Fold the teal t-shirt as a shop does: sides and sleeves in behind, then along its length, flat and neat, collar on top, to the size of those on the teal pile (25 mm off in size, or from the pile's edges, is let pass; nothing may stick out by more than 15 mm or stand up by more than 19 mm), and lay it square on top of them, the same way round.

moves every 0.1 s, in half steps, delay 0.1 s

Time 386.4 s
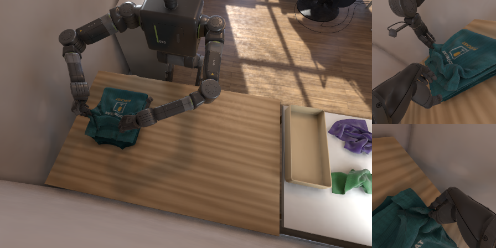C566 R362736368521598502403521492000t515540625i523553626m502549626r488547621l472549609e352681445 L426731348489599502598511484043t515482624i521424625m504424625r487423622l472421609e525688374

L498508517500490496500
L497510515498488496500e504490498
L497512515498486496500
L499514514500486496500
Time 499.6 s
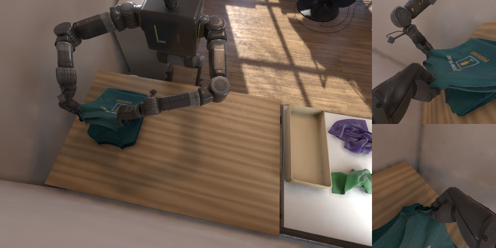C566 R361716360527595485405525483000t516540625i521553626m501551626r487547621l472549609e350674447 L422718350466593487593531478002t516466625i521448626m501450627r488452622l473451610e534682372

R499540478506500499500 L498538479506500499500e478522505
R500540482507502501500 L497538481506500499500e476524506
R498538483507502501500 L499536485506500499500
R501536484506500499500 L500536487506500499500
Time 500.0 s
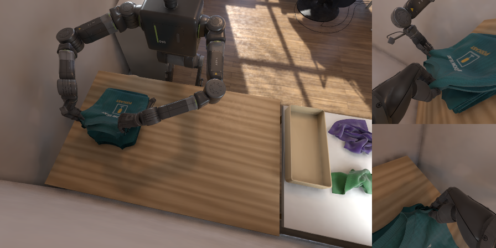C566 R360726355529595491405527485000t516540625i521553626m501551626r487547621l472549609e353677441 L421727345467594491593531480002t516466625i521448626m501450627r488452622l473451610e530687374

R500536487506500499500 L500536487506498499500
R502534490504500500500 L499534489506498499500
R500532491504500500500 L500530491506500499500
R499528494506500499500 L502526495506500499500
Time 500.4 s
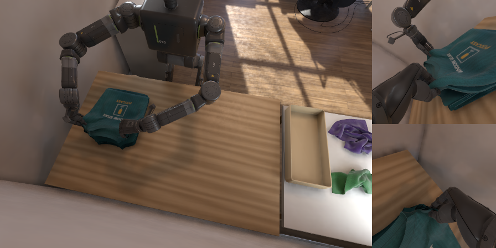C566 R359734352529595495405528486000t516540625i521553626m501551626r487547621l472549609e356680437 L420735343468595496593531482002t516466625i521448626m501450627r488452622l473451610e525693375

R503526496506500499500 L503526496506500499500
R504522498504500500500 L501522497504500500500
R502522499504500500500 L501520497504500500500
R501520497504500500500 L502520499504500498500
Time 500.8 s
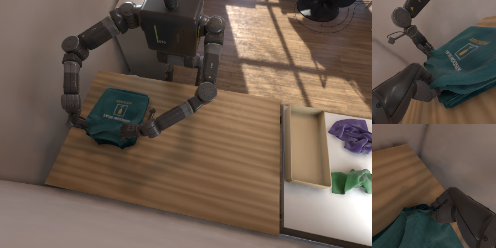C566 R359741351530595500405530487000t516540625i521553626m501551626r487547621l472549609e358682433 L420741341469595501594531483002t515466625i521448626m501450627r488452622l473451610e521696377

R502518499504500500500 L500518500504500498500
R503516501504500500500 L500514500504500500500
R503512501504500498500 L501512502504500500500
R503506501
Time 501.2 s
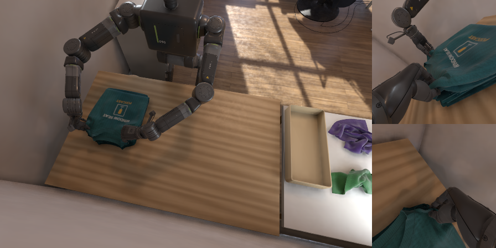C566 R359745350531595503406531488000t516540625i521553626m501551626r487547621l472549609e360684431 L419745341469595504594531484002t515466625i521448626m501450627r488452622l473451610e518698378

hold
hold
hold
L503500501
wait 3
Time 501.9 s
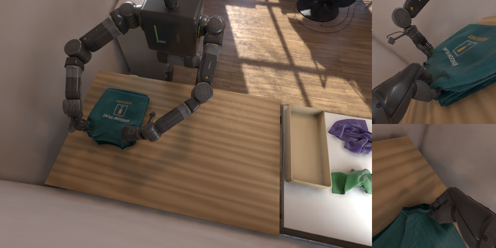C566 R359746350531595504406532488000t516540625i521553626m501551626r487547621l472549609e361684431 L419746341470595505594531484002t515466625i521448626m501450627r488452622l473451610e517699378

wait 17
L503498501
R502498499 L502498499
R501498497 L500500496
R502498495 L500500496
R502498495 L500500496
R502498495 L500500496
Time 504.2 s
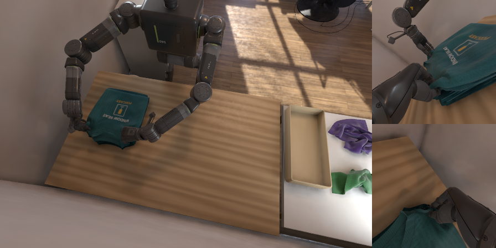C566 R359747349531595504406532488000t516540625i521553626m501551626r487547621l472549609e361684430 L419747340470595505594531484002t515466625i521448626m501450627r488452622l473451610e516698379

R500498496 L501500497
R501498497 L501498497
R502498499 L502498499
hold
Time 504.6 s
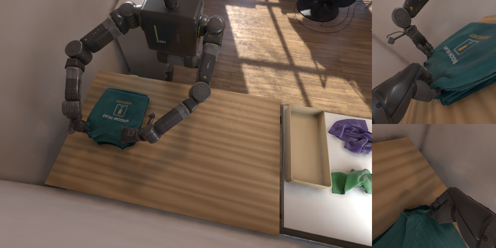C566 R359747348531595504406532488000t516540625i521553626m501551626r487547621l472549609e362684429 L419747339470595505594531484002t515466625i521448626m501450627r488452622l473451610e514698379

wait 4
L501498502t504460480
L499498503t503470487i499515493m503507495r499496500l499496500
Lt501490496i500497500m502494498r499491500l497488501
L499498503t499505499i499489499m501485499r500483500l499481501
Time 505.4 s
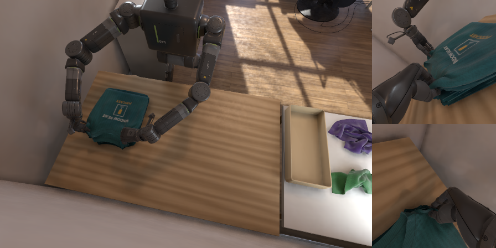C566 R359747348531595504406532488000t516540625i521553626m501551626r487547621l472549609e362684429 L419747339470595505594531484003t516466625i522448626m502450627r487452622l473450610e514698379

L497496504t499508500i499486500m501486499l500488500
L497496504t499510500i499487498m501488499r501490500l501494499
L499496503i500494499m501495499l501497499
L501496502t500501500i500499500m500499500l501497499
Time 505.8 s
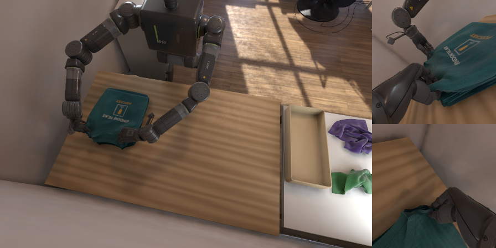C566 R359747348531595504406532488000t516540625i521553626m501551626r487547621l472549609e362684429 L418747339470595505594531484026t515473624i521432625m504433625r488434622l472434610e513698379

L507494501501500502500i500502500m500501500
L515494499502500504500t500497500i500499500m500499500r500501500l500501500
L521496498500500504500t500492499i500501500m500501500r500504500l500504500
L526496498500500504500t501491498i500502500m500502500e525502496
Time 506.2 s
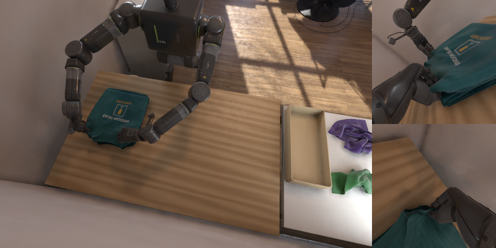C566 R358747348531595504406532488000t516540625i521553626m501551626r487547621l472549609e362684429 L419746339469595505594532484025t515473624i521433625m504433625r488434622l472432609e514698379

L528496497501500506500t500502500i500501500m500501500r500498500l500498500e527502495
L528496497501500506500e524506499
L524498499r500497500
L520496499502500504500
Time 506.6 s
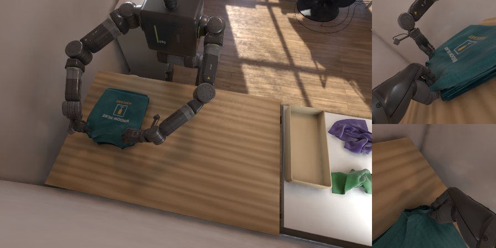C566 R359747348531595504406532488000t516540625i521553626m501551626r487547621l472549609e362684429 L424746338465593506592536484022t515470624i521433625m504434625r488434622l472432609e521700378

hold
L505498502
hold
hold
hold
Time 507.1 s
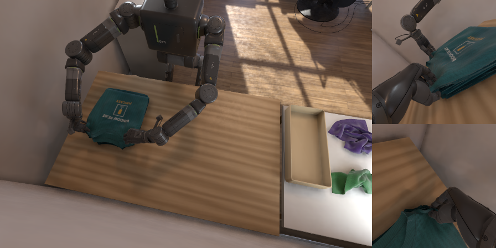C566 R359747348531595504406532488000t516540625i521553626m501551626r487547621l472549609e362684429 L426746337464593507592537485025t515473624i521433625m504433625r488433622l472431609e523700378

hold
L502496504
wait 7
L503492501499496498500t500506500i500495500m500494500r500494500l500494500
L503484501500490496500t500512500i500489500m500489500r500489500l500488500
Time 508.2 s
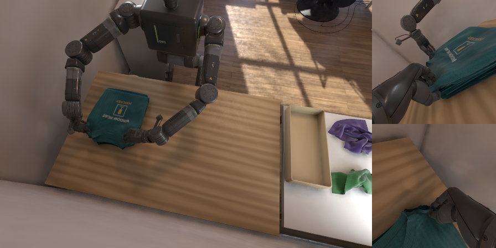C566 R359747348531595504406532488000t516540625i521553626m501551626r487547621l472549609e362684429 L426746338464593507592537485025t515473624i521433625m504433625r488433622l472431609e523700378

L501478502499488494500t500516500i500484500m500484500r500488500l500484500
L501476502499486494500t500516500i500485500m500485500r500487500l501486500
L501476502499484494500i500490500m500490500r500489500
L501476502501484493500
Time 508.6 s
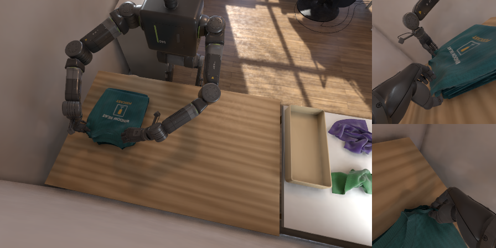C566 R359747348531595504406532488000t516540625i521553626m501551626r487547621l472549609e362684429 L426742337467594503594533493056t515488624i521417625m504418625r488420622l472414610e527697377

L500474500500482491500l500499500
L500474500500482491500
L500478500500480491500e502454487
L502482499502478490500
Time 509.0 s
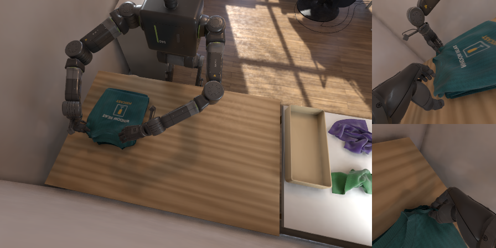C566 R359747348531595504406532488000t516540625i521553626m501551626r487547621l472549609e362684429 L426737337473596499596527505066t515494624i521413625m504413625r488413622l473411609e529691374

L501488497502476490500
L499494498503476489500
L497496499504474491500
L496496497505472493500
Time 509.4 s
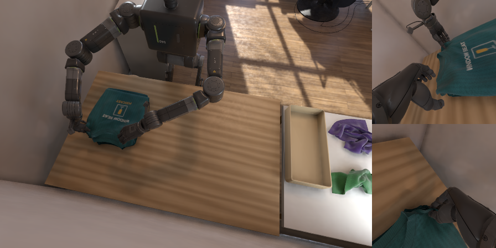C566 R359747348531595504406532488000t516540625i521553626m501551626r487547621l472549609e362684429 L426735336482598497595518524066t515494624i521413625m504413625r488413622l473411609e528679372

L495496498507470492500
L493496499507470492500
L492496498507470492500
L490498498507470492500
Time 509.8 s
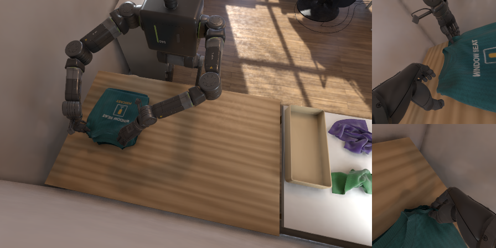C566 R359747348531595504406532488000t516540625i521553626m501551626r487547621l472549609e362684429 L424735335488599498590512543066t515494624i521413625m504413625r488413622l473411609e525674372

L490498498505470493500e462478504
L488498499505472493500e461480507
L489498497507472492500e457486509
L489498497507472492500
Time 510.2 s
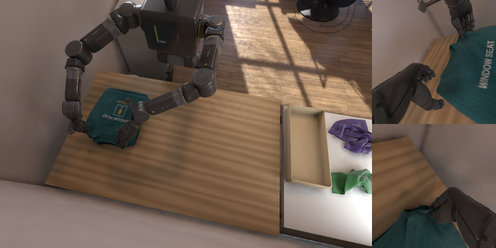C566 R359747348531595504406532488000t516540625i521553626m501551626r487547621l472549609e362684429 L422735335494600500579505561066t515494624i521413625m504413625r488413622l473411609e517669373

L487498498505474493500
L487498498505474493500e458510511
L486500499505476493500e459520513
L486500499504478495500e459522513
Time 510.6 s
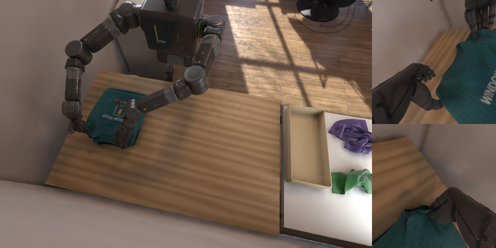C566 R359747348531595504406532488000t516540625i521553626m501551626r487547621l472549609e362684429 L419735334499600505565497576066t515494624i521413625m504413625r488413622l473411609e509669375

L487498498504478495500e463524515
L489500497503480494500e459526517
L489502497503482494500e458522520
L490500498504482495500e458514520
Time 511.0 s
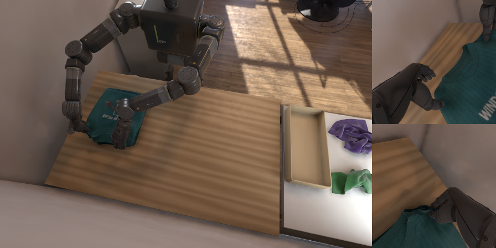C566 R359747348531595504406532488000t516540625i521553626m501551626r487547621l472549609e362684429 L416736333503600508551492585066t515494624i521413625m504413625r488413622l473411609e501674378

L490498498503484496500e461510521
L493500499503488496500e466510520
L498498501501492497500
hold
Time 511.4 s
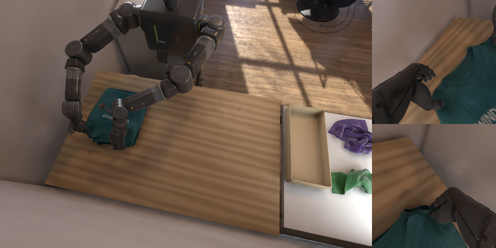C566 R358747348531595504406532488000t516540625i521553626m501551626r487547621l472549609e362684429 L413737332505599512540487591066t515494624i521413625m504413625r488413622l473411609e493676383

hold
hold
L504504503t500501500i500498500m500498500r500498500l500498499
L506510503
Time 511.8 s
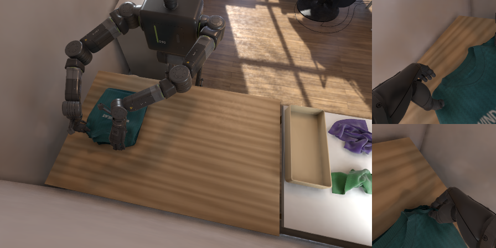C566 R359747348531595504406532488000t516540625i521553626m501551626r487547621l472549609e362684429 L413736332505599512539487591066t515494624i521413625m504413625r488413622l473411609e493676383

L509516504502500499500
L511518503l499497499
L509522504504500500500
L508524502
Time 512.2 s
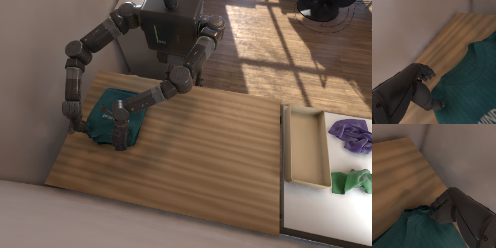C566 R359747348531595504406532488000t516540625i521553626m501551626r487547621l472549609e362684429 L414741333506599513539486591069t515495624i521411625m504411625r488411622l473412610e493678382

L506524503502500499500
L505522504
L503522505
L504520503
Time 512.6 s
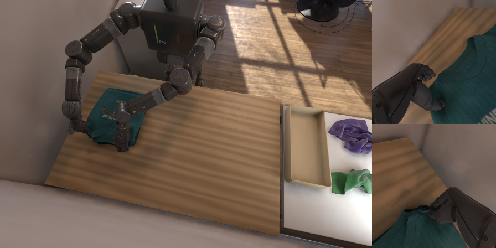C566 R359747348531595504406532488000t516540625i521553626m501551626r487547621l472549609e362684429 L415747333506599514539484591069t515495624i521411625m504411625r488411622l473412609e493682383

L504516503
L504514503e493520508
hold
hold
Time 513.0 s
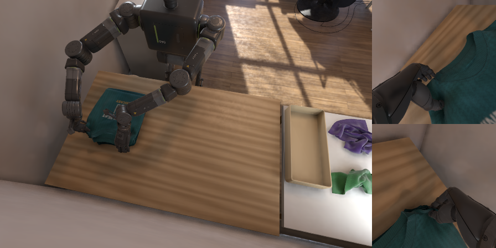C566 R359747348531595504406532488000t516540625i521553626m501551626r487547621l472549609e362684429 L415750333506599514539484591070t515496624i521411625m504411625r488411622l473412609e492684384

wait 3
Lt501499500
L504500503502502499500t501494500i500505500m500505500r500504500l500502500
hold
L505500504504500498500t500494500i500505500m500505500r500504500
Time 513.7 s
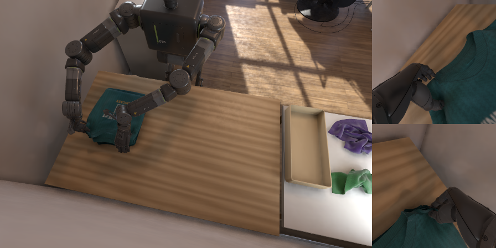C566 R359747348531595504406532488000t516540625i521553626m501551626r487547621l472549609e362684429 L415750333507599516540483590066t515494624i521414625m504414625r488413622l473414610e492685385

L506500506t500494500i500505500m500505500r500505500l499498499
L504500507504500500500t500494500i500505500m500505500
L506500506504500500500t500494500i500505500m500505500r500505500
L505500509504500498500i500505500m500505500r500505500l499492498
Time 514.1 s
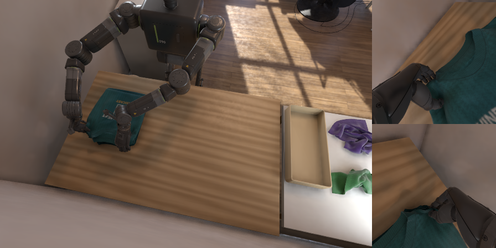C566 R359747348531595504406532488000t516540625i521553626m501551626r487547621l472549609e362684429 L416750334508598518539480590058t515491624i521418625m504419625r488418622l474417611e491685385

L505502509504500498500t500494500i500501500m500505500r500505500
L505502509505500497500i500501500m500505500r500505500
L506502511505500497500t500495500i500501500m500505500r500506500
L507502512505500497500t500495500i500501500m500505500r500506500
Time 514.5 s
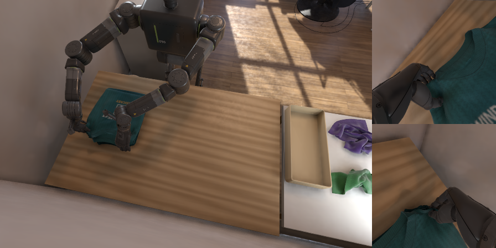C566 R359747348531595504406532488000t516540625i521553626m501551626r487547621l472549609e362684429 L416750335509597521539477590052t515487624i521416625m504425625r488423622l473410609e490685386

L507504512506502499500i500501500m500505500r500506500
L507504512508502498500t500496500i500501500m500505500r500506500
L507504512507500496500t500496500m500505500r500506500
L505504513507500496500t500496500m500505500r500506500
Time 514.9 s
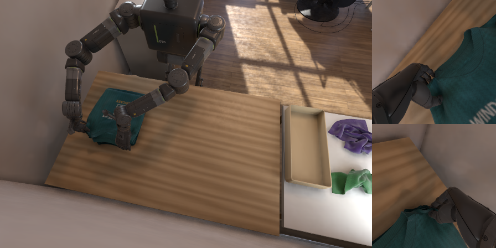C566 R359747348531595504406532488000t516540625i521553626m501551626r487547621l472549609e362684429 L417749336510597524538474589046t515483624i521412625m504432625r488432622l473409609e489684386

L507504512t500496500m500505500r500506500
L507504514t500496500m500506500r500506500
L507504514m500506500r500506499
L507502512504500498500t499496500m500507499r500506499
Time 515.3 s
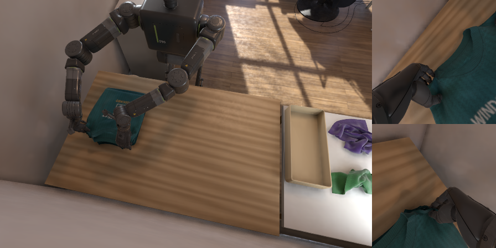C566 R358747348531595504406532488000t516540625i521553626m501551626r487547621l472549609e362684429 L417749337511596525538472588041t516480624i521412625m504435626r488439622l473410609e490684386

L505502513t499496500m500507499r500506500
L505500513t499496500m500507499
L507500512t500496500i501502501m500506500r500505500
L507502512t500495500m500505500r500506500
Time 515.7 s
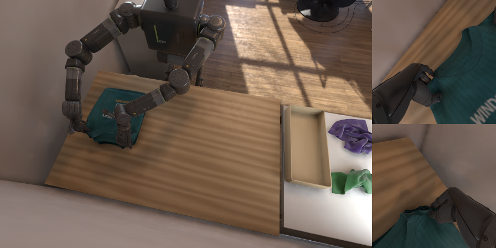C566 R359747348531595504406532488000t516540625i521553626m501551626r487547621l472549609e362684429 L418749338511596526538472588035t515476625i520410625m504443625r488445622l472410609e491684385

Lt500495500i501502501m500506500
Lt500495500i500502501m500506500r500505500
Lt499495499i500502500m501506499
Lt499494499i500501500m501505499
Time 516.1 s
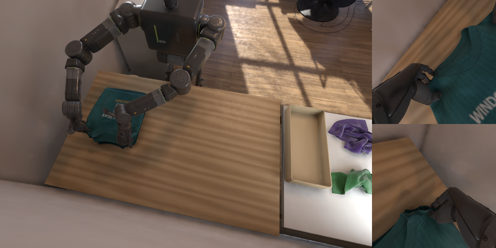C566 R359747348531595504406532488000t516540625i521553626m501551626r487547621l472549609e362684429 L418749339511596526538472588030t516473625i521408625m503449626r488451622l472409609e492684384

L504504507
hold
Lt499495500
hold
Lt499494500
Lt499497499i501503501r499496500
Lt501483495i501510501m500507497r500484499
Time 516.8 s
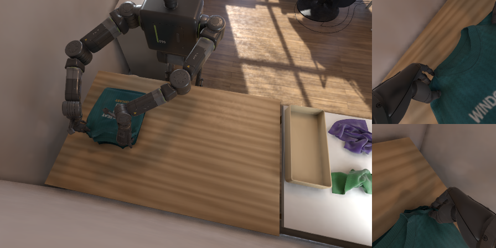C566 R359747348531595504406532488000t516540625i521553626m501551626r487547621l472549609e362684429 L418749339511596526538472588026t516470626i520407625m504451627r488453622l472409609e492684384

Lt502470487i500518500m501510494r500485499l500501500
Lt504462482i500524499m501513493l500502501
Lt502469484l500502501
Lt499479489r500500501l500502501
